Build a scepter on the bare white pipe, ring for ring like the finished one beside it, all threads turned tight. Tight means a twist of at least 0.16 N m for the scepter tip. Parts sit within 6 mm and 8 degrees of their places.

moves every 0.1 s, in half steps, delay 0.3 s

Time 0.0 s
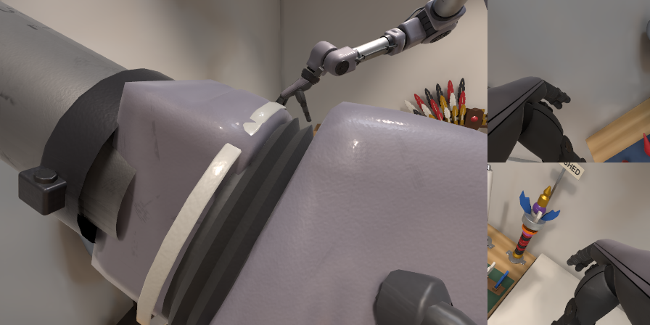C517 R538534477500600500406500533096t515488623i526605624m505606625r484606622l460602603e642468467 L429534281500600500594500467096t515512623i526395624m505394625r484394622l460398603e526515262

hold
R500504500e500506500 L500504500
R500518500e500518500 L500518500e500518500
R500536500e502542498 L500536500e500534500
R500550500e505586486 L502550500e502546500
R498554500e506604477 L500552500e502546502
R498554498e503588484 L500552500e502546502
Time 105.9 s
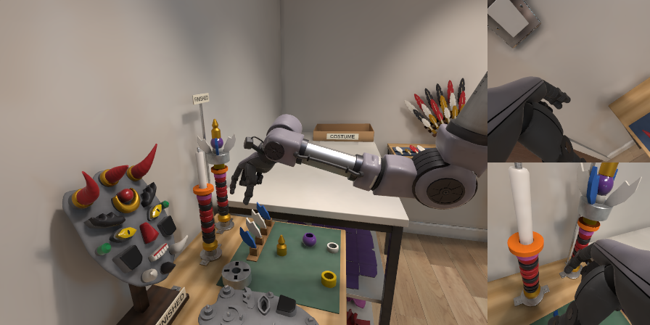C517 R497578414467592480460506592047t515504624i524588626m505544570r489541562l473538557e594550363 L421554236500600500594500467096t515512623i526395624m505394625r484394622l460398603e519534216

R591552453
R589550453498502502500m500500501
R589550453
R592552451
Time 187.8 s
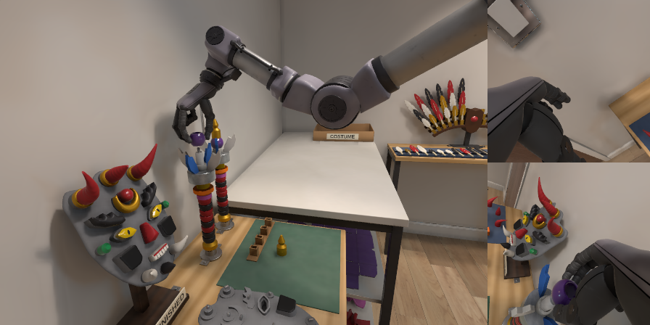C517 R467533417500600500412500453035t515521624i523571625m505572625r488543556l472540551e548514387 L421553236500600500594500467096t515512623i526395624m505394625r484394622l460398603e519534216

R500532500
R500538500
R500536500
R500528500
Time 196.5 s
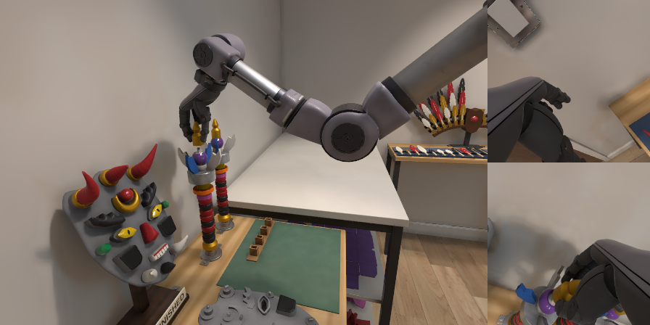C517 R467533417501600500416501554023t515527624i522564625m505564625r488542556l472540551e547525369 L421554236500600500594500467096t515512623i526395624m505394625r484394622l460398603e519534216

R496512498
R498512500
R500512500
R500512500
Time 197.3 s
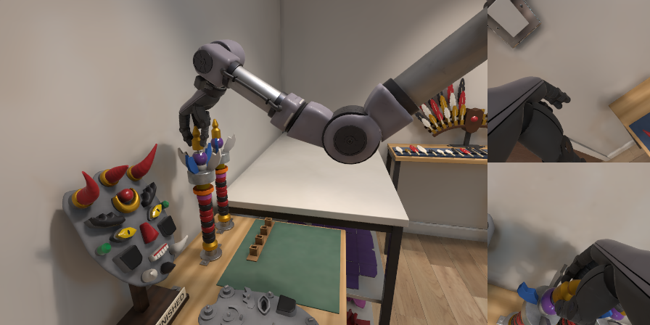C517 R466537417500600500416500554023t515527624i522564625m505564625r488542556l472540551e548526368 L421554236500600500594500467096t515512623i526395624m505394625r484394622l460398603e519534216

R500504500500522500500
R500504500500548500500
R500504500500578500500
R500504502500598500500
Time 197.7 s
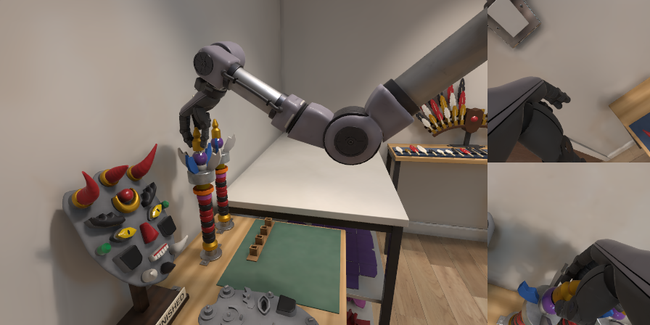C517 R467537417500600500418500557022t515527624i522564625m505564625r488542556l472540551e548526367 L421554236500600500594500467096t515512623i526395624m505394625r484394622l460398603e519534216

R500504502500610500500
R500504502500614500500
R500502502502614498500
R502502502502608498500
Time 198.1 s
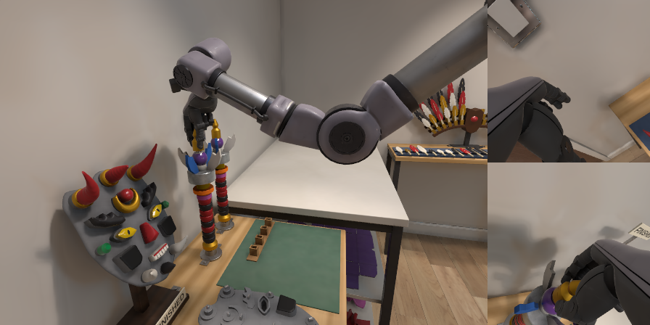C517 R466537417500600499458501591022t515527624i522564625m505564625r488542556l472540551e543524361 L421554236500600500594500467096t515512623i526395624m505394625r484394622l460398603e519534216

R502502500502590498500
R502502500500568500500
R502502500500536500500
hold
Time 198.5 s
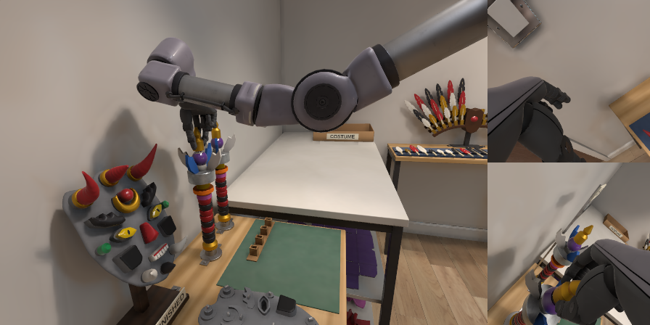C517 R467537417500600500539500592022t515527624i522564625m505564625r488542556l472540551e530504361 L421553236500600500594500467096t515512623i526395624m505394625r484394622l460398603e519534216

hold
hold
R502502500500504498500t501510498i500495499m500495499
R502502500500506498500t499500500i500499500m500499500
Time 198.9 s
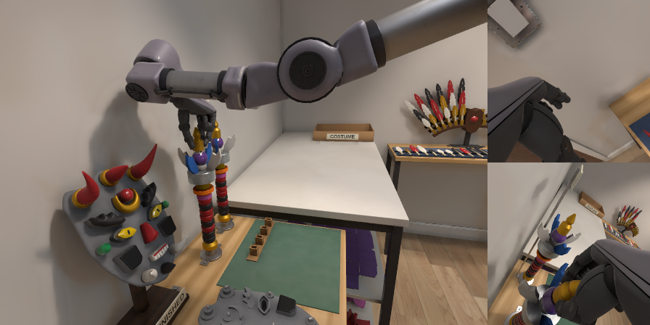C517 R467537417499600500553500584022t515527624i522564625m505564625r488542556l472540551e527498362 L421553236500600500594500467096t515512623i526395624m505394625r484394622l460398603e519534216

Rt500499500i500501500m500501500
hold
R502502500500500500500t501500500i500501500m500501500
R500502500500496500500i500501500m500501500
R500502500500478500500t500496500i501506500m500505500
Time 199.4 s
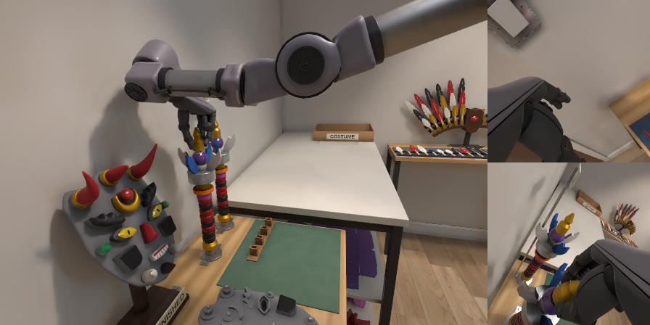C517 R467537417500600500556500583026t515524624i522565625m505565625r488542556l472540551e526496362 L421553236500600500594500467096t515512623i526395624m505394625r484394622l460398603e519534216

R498500500500452500500t500495500i501507500m500506500r500499505l500499504
R500500498500420500500t500496500i500505500
R500500498500398500500t499500500r500499505l500499505
R502500498500386500500t500502500m500501500r500499505l500499504
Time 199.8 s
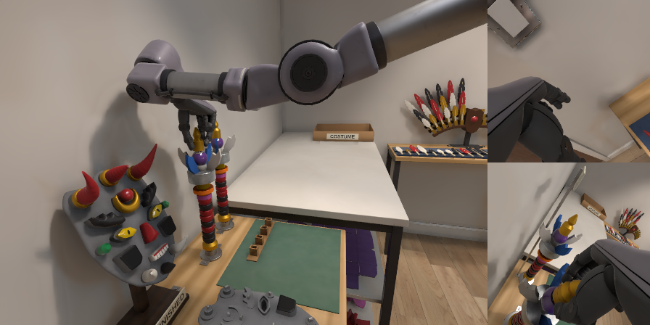C517 R467537418500600500542500591034t515521624i523570625m505569625r488542557l472539552e529503361 L421553236500600500594500467096t515512623i526395624m505394625r484394622l460398603e519534216

R500498500500382502500r500499505l500499504
R500496502500384502500t500501500
R500498500502384502500
R500498500500384502500
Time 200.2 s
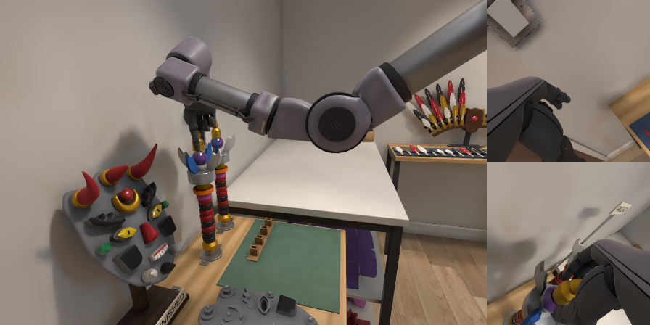C517 R467537417501600499478501598036t515521624i523572625m505572625r489540563l473538557e538518359 L421554236500600500594500467096t515512623i526395624m505394625r484394622l460398603e519534216

R500498500500384500500
R500498500500382500500
R500498500498382500500
R502498500496384500500
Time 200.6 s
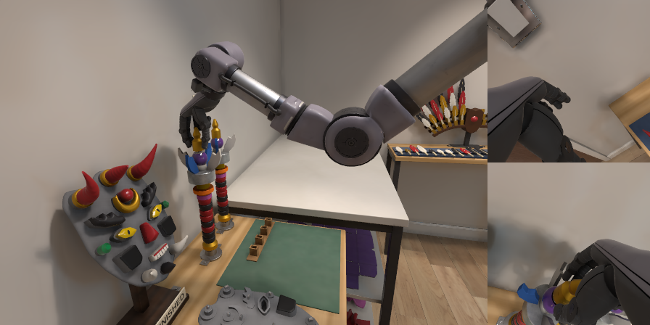C517 R467537417501600501409500542035t515522624i523572625m505572625r489540566l473538559e550526371 L421553236500600500594500467096t515512623i526395624m505394625r484394622l460398603e519534216

R502496502498384500500
R502498502498390500500
R500498502498398500500
R502498502498416500500
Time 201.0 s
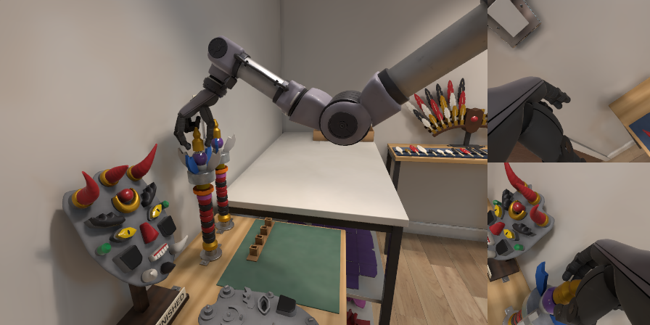C517 R467537417500600501408501461035t515522624i523572625m505572625r489540566l473538559e550517386 L421554236500600500594500467096t515512623i526395624m505394625r484394622l460398603e519534216

R500496500498434500500
R502500500500452498500
R500498500500472500500
R502500498
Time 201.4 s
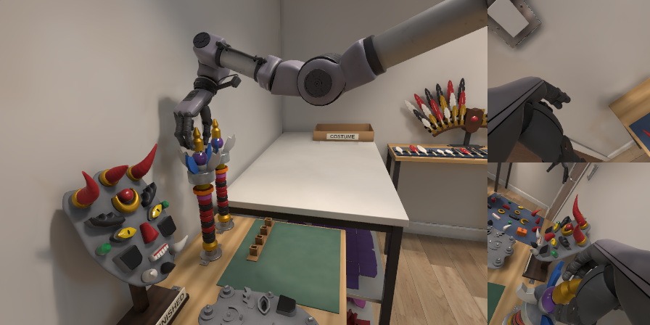C517 R467537417500600500447500416035t515522624i523572625m505572625r489540566l473538559e539496390 L421554236500600500594500467096t515512623i526395624m505394625r484394622l460398603e519534216

hold
hold
hold
R500500502500498500500t500503500i500498500m500497500
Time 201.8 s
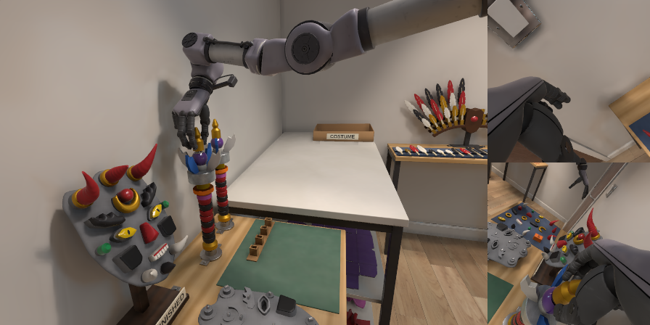C517 R467537417500600500457500410035t515522624i523572625m505572625r489540566l473538559e536487390 L421554236500600500594500467096t515512623i526395624m505394625r484394622l460398603e519534216

R500502500500496500500t500505500i500496500m500495500
R498500500500496500500t500505500i500496500m500495500
Rt500505500i500496500m500495500
Rt500499500i500496500m500495500
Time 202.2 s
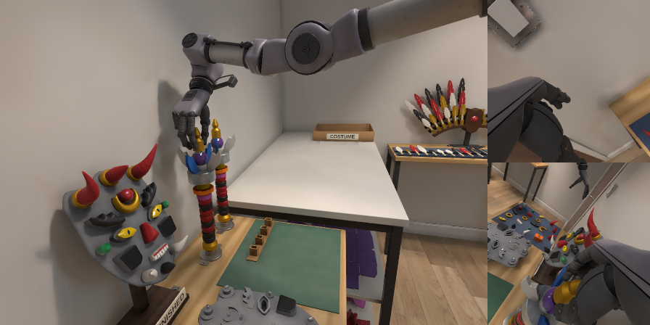C517 R467537417500600500459499409031t515524624i523570625m505569625r489540566l473538559e535485390 L421554236500600500594500467096t515512623i526395624m505394625r484394622l460398603e519534216

Ri500496500m500497500
Ri500495500m500500499
R500500502500502500500t500506499i500499500m500498499
R500500502500514500500t501514497i500497499m500494498r500500498l500500498
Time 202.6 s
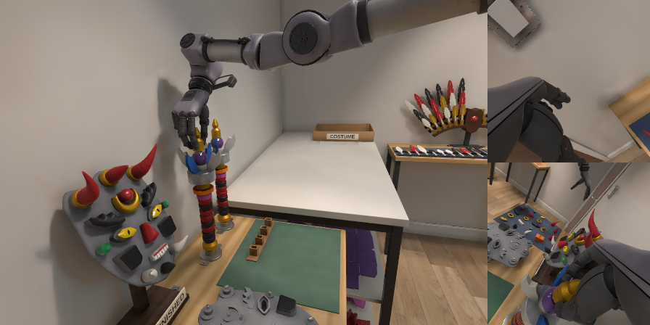C517 R467537417500600500459499409026t515524625i522566625m505565626r489540566l473538559e534482390 L421553236500600500594500467096t515512623i526395624m505394625r484394622l460398603e519534216

R500500502500526500500t501516496i500494497m500492497r500500497
R502500500500532500500t501515496i499492497m500492497l500500497
R500500500500548498500t502516496i499491498m500491497r500500497
R500500500500572500500t502513497i499493498m500492497r500500497l500500498
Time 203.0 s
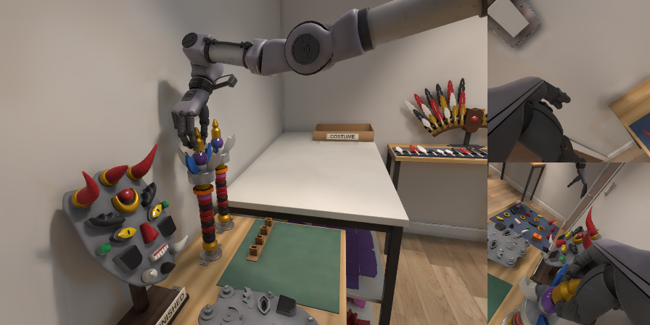C517 R467537417500600500454500411024t515527624i522566626m505565625r489540565l473538558e536487390 L421553236500600500594500467096t515512623i526395624m505394625r484394622l460398603e519534216

R500500500500588500500l500500498
R500500500500604500500t502515496i499492498m500492497r500500497l500500498
R500500500500612500500t503517495i499491497m500490496l500501498
R500500500500618502500t503519494i499490497r500501497l500501498
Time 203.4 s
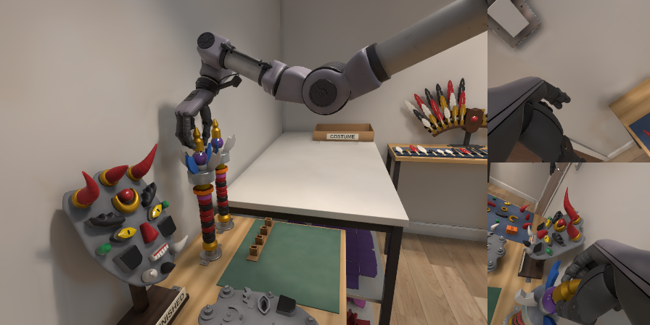C517 R467537417500600500418500443023t514527624i522565625m505565625r489540561l473538555e547511388 L421553236500600500594500467096t515512623i526395624m505394625r484394622l460398603e519534216

R500500500500616502500l500501498
R500500500500618500500r500501498l500501498
R498500500500616498500r500501499
R498500500500618498500
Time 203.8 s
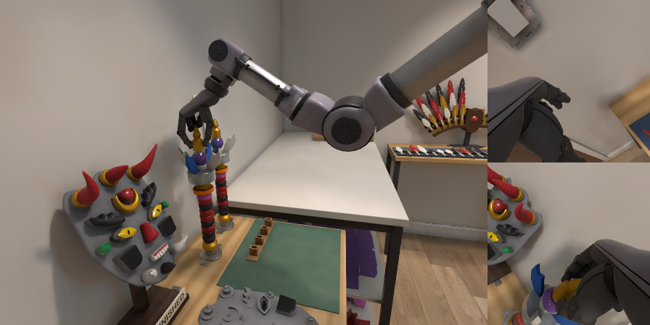C517 R467537417500600500402500520022t515528624i522565625m505564625r488541557l473539553e552526376 L421554236500600500594500467096t515512623i526395624m505394625r484394622l460398603e519534216

R500498500502616498500
R500500500502616498500r500501499l500501499
R500500500502618498500
R500498500500618498500
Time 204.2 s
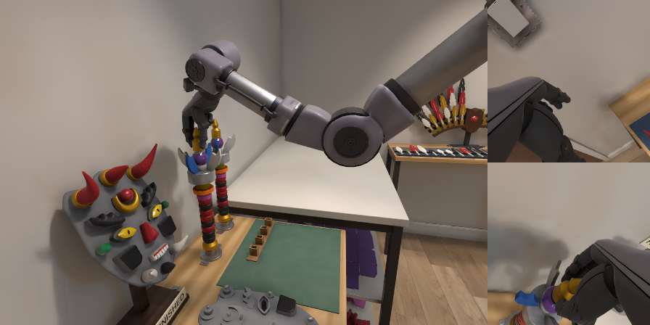C517 R467537417499600499447501585022t515528624i522565625m505564625r488542556l472539551e544525362 L421553236500600500594500467096t515512623i526395624m505394625r484394622l460398603e519534216

R500498502500612498500
R500498502502592498500
R500498502502566500500
R500498500500536500500
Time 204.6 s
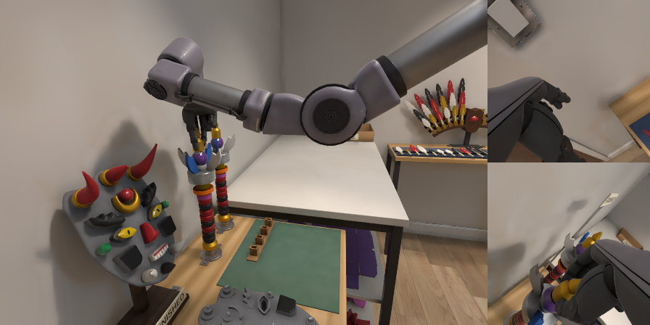C517 R467537417500600499526501597022t515527624i522565625m505564625r488543556l472540550e532509360 L421553236500600500594500467096t515512623i526395624m505394625r484394622l460398603e519534216

Rt501516496i499492498m500492497
Rt501514496i499493498m500493497
Rt501513497
R500498502500500500500t501509498i500495499m500495498
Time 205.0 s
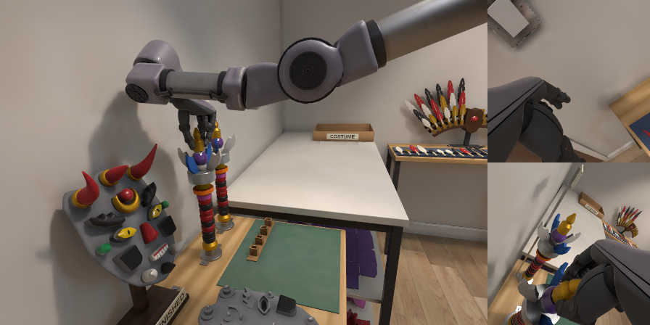C517 R467537417500600500554500584022t515527624i522565625m505564625r488543556l472540550e527498362 L421554236500600500594500467096t515512623i526395624m505394625r484394622l460398603e519534216

R500498502500504500500t500503500i500499500m500498500
R500498500500506500500t500500499i500501500m500501500
Rt500500499
Ri500501500
R500500500t501500500i500501500m500501500
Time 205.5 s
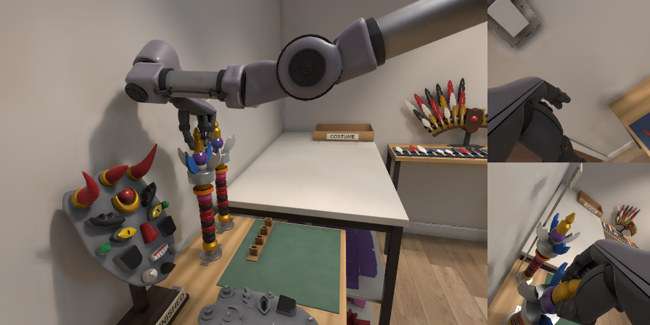C517 R467537417500600500555500583025t515526625i522565625m505564625r488543556l472540550e527497362 L421553236500600500594500467096t515512623i526395624m505394625r484394622l460398603e519534216

R500500500500494500500t500497501i500504500m500504500
R500500500500474500500t500495501i500505500m500507500r500499503l500499503
R500502500500450500500t500497500r500498506l500499504
R500504498500420500500t500499500m500503500r500497507l500499505
R500502498500396500500r500498506l500499505
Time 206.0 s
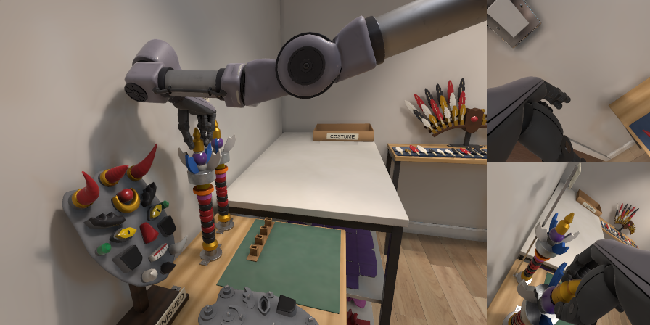C517 R467537417500600500555500584029t515524624i522568625m505567625r488543556l472540550e527497362 L421553236500600500594500467096t515512623i526395624m505394625r484394622l460398603e519534216

R502500500500384500500r500500504l500499504
R502498502500386502500r500500503l500499503
R502498502500384502500l500499502
R502500500500382502500r500500501
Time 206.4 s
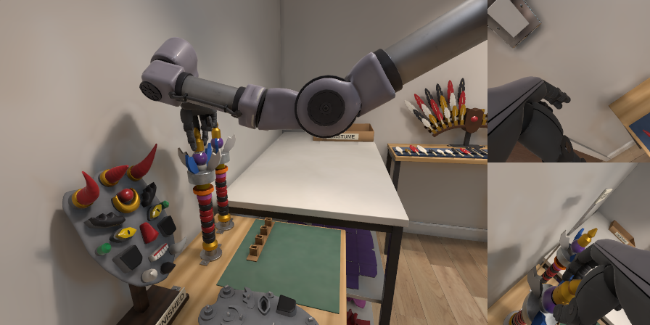C517 R467537417500600499496501600036t515521625i523572625m505572625r489540563l473539557e538518359 L421554236500600500594500467096t515512623i526395624m505394625r484394622l460398603e519534216

R500498500500382500500
R498498500500384500500
R500498500500384500500
R500498500498384502500
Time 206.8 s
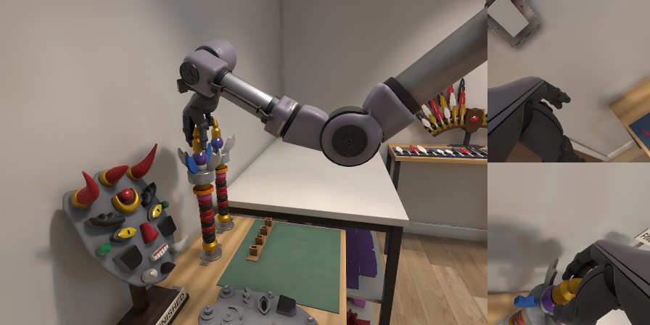C517 R467537417500600500424500565036t515521625i523572625m505572625r489540566l473538559e548527367 L421554236500600500594500467096t515512623i526395624m505394625r484394622l460398603e519534216

R500498502496382500500
R500498502496384500500
R500498502498392500500
R500498500498398500500
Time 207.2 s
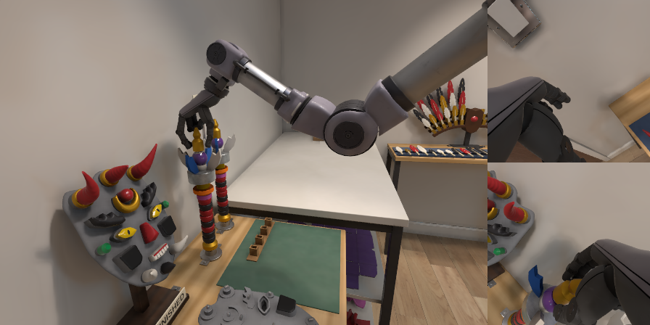C517 R467537417500600501401500489036t515521625i523572625m505572625r489540566l473537559e551520383 L421554236500600500594500467096t515512623i526395624m505394625r484394622l460398603e519534216

R500496502498416500500
R500496500498436500500
R502500500500454500500
R502500498500476500500
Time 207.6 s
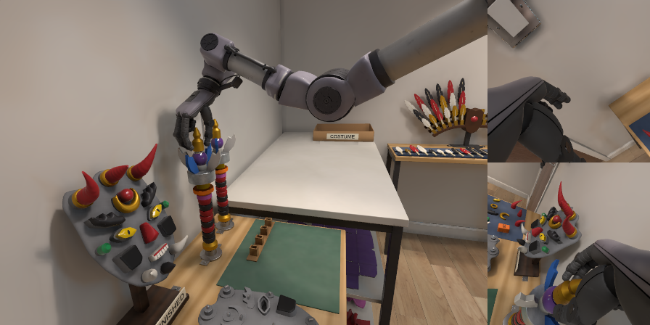C517 R467537417500600500434500425036t515521625i523572625m505572625r489540566l473537559e541501389 L421554236500600500594500467096t515512623i526395624m505394625r484394622l460398603e519534216

hold
hold
hold
R500500502500496500500t500503500i500498500m500497500
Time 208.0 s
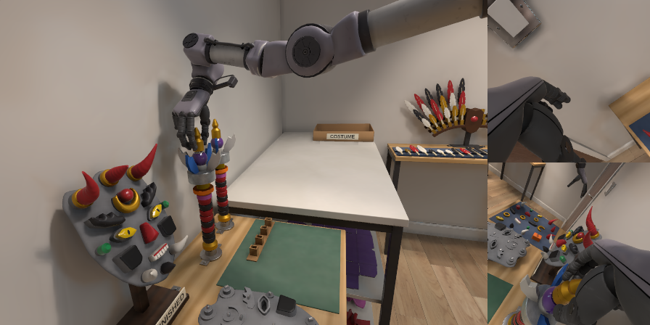C517 R467537417500600500457499410036t515521625i523572625m505572625r489540566l473537559e536487390 L421553236500600500594500467096t515512623i526395624m505394625r484394622l460398603e519534216

R500500500500494500500t500506500i500495500m500495500
Rm500495500
Rt500505500i500495500m500495500
Rt500500499i500495500m500495500
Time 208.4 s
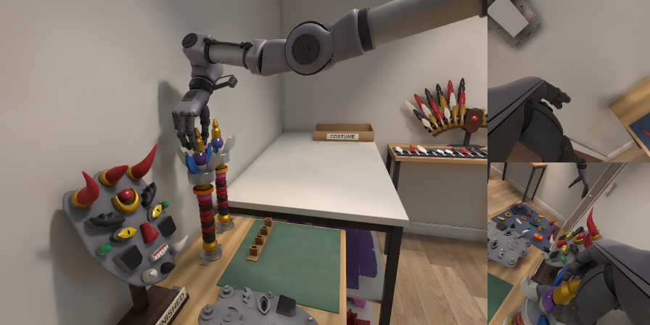C517 R467537417500600499458499409033t515522625i523571625m505571625r489540566l473537559e535483390 L421554236500600500594500467096t515512623i526395624m505394625r484394622l460398603e519534216

Ri500495500m500495500
Rt501506499i500498499m500498499
R500500502502502500500t501515497i500496499m500496498r500500498l500500498
R500500504502512500500t502522494i500493497m500493496r500500497
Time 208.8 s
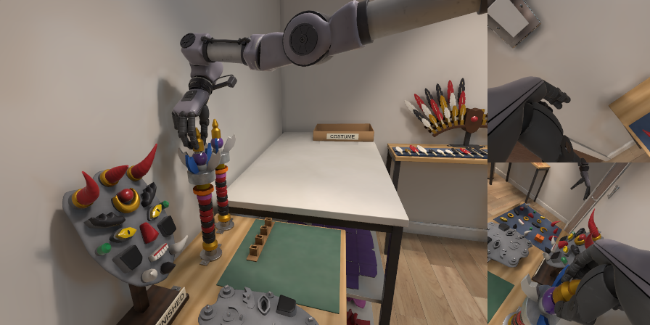C517 R467537417500600500459499409026t515525624i522566626m505566626r489540566l473537559e534483390 L421553236500600500594500467096t515512623i526395624m505394625r484394622l460398603e519534216

R500500502500526500500t502521494i499491497m500491496l500500497
R500500500500532500500i499490497m500490496r500500497
R500500500500546500500r500500497l500500498
R500500500500568500500l500500498
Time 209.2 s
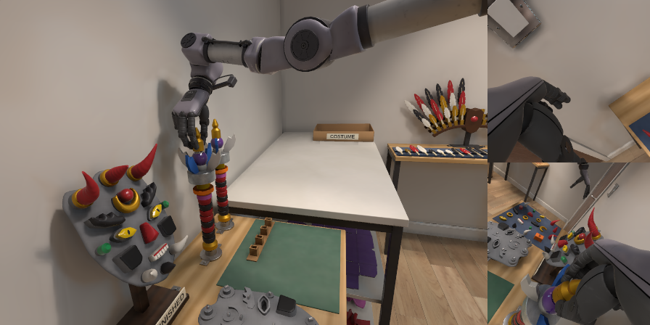C517 R467537417500600500454500411023t515528624i522566625m505566625r489540564l473538557e537492390 L421554236500600500594500467096t515512623i526395624m505394625r484394622l460398603e519534216

R500500500500586500500r500500497l500500498
R498500500500602500500
R498500500500612502500r500501497l500501498
R498500500500618502500
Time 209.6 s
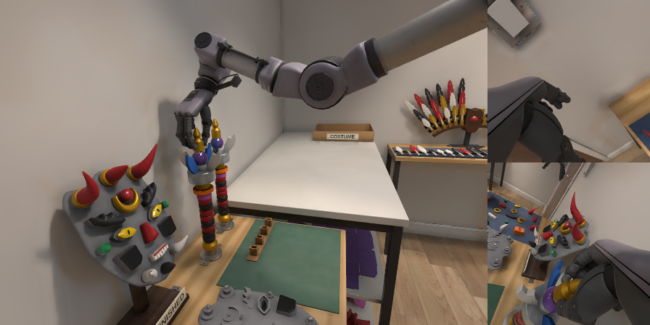C517 R467537417500600501430501429023t515528624i522566625m505566625r489540561l473538555e544506389 L421553236500600500594500467096t515512623i526395624m505394625r484394622l460398603e519534216

R498500500500618502500
R498500500500616500500r500501499l500501498
R498500502500616500500
R498500502500616498500
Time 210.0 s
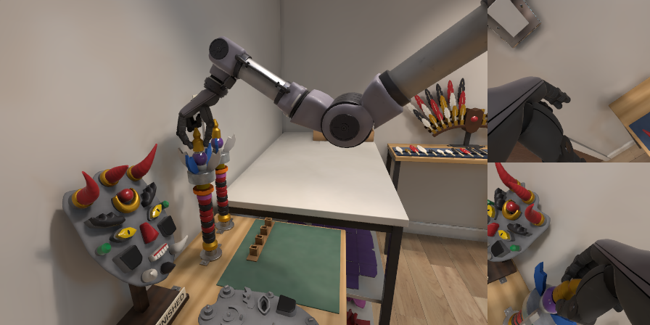C517 R467537417500600500400500507023t515528624i522565625m505565625r488541557l473538553e551525376 L421554236500600500594500467096t515512623i526395624m505394625r484394622l460398603e519534216

R500500502502618498500r500501499l500501499
R500500502502618498500
R500500502502616498500
R500500502500618498500
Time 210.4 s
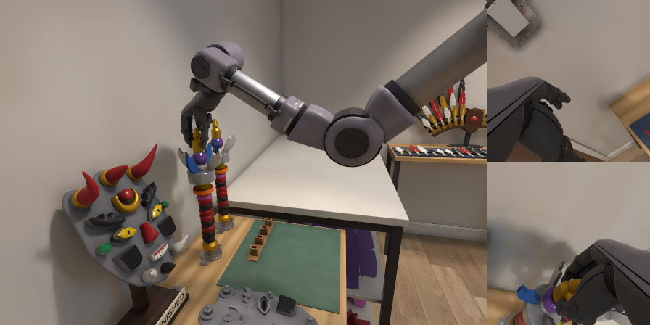C517 R467537417500600499437501578023t515528624i522565625m505565625r488542556l472539551e544525362 L421553236500600500594500467096t515512623i526395624m505394625r484394622l460398603e519534216

R500500502502614498500
R500500502502594500500
R502500502502570500500
R502500502500538500500
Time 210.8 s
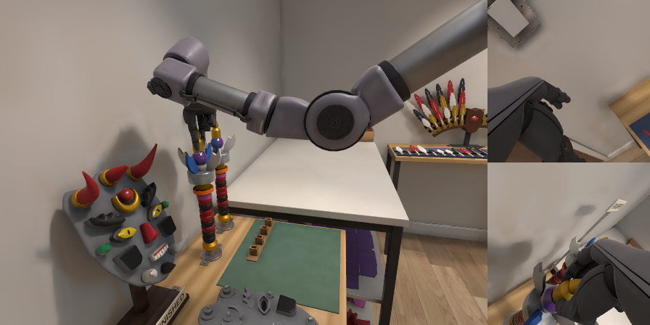C517 R467537417500600499515501599023t515528624i522565625m505565625r488543556l472540550e532510360 L421553236500600500594500467096t515512623i526395624m505394625r484394622l460398603e519534216

hold
hold
hold
R502500502500502500500t501515496i499493498m500493498
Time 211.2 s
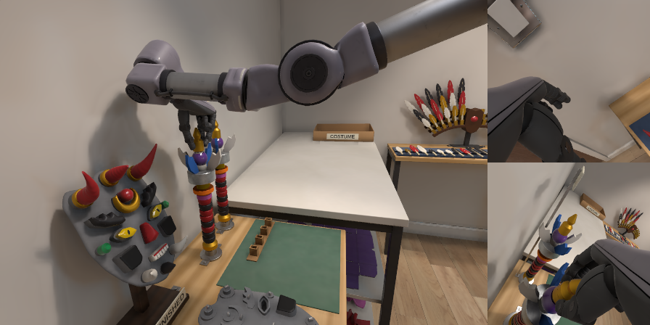C517 R467537417500600500553500585023t515528624i522565625m505565625r488543556l472540550e527498362 L421553236500600500594500467096t515512623i526395624m505394625r484394622l460398603e519534216

R502500502500504500500t500505499i500498499m500498499
Rt500499500i500501500m500501500
hold
Ri500501500m500501500
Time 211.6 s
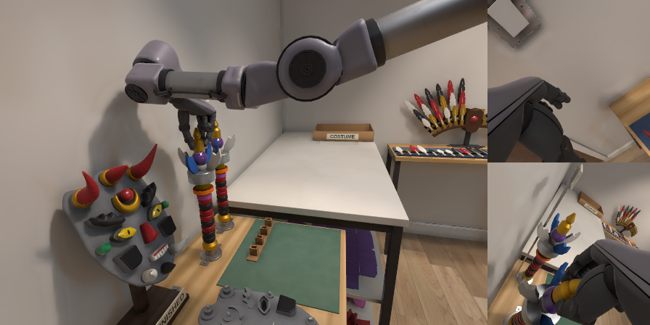C517 R467537417500600500555500584023t515527624i522565625m505565625r488543556l472540550e527497362 L421553236500600500594500467096t515512623i526395624m505394625r484394622l460398603e519534216

R500502500500496500500t500501500i500501500m500501500
R500502500500478500500t500498500i500503500m500503500
R500500500498452500500t500496499i500505500m500505500r500499503l500499503
R500502498498422500500m500505500r500498506l500499504
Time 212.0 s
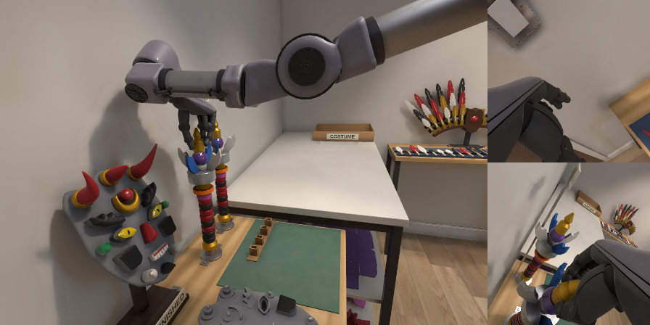C517 R467537417500600500556500583027t515525625i522567625m505566625r488543556l472540550e527497362 L421553236500600500594500467096t515512623i526395624m505394625r484394622l460398603e519534216

R500500498500398500500t500498500r500497507l500499505
R502502498502384500500i500501500r500499506l500499505
R502500500500384502500t500501500r500500504l500499504
R500498502500386502500t500501500r500500503l500499503
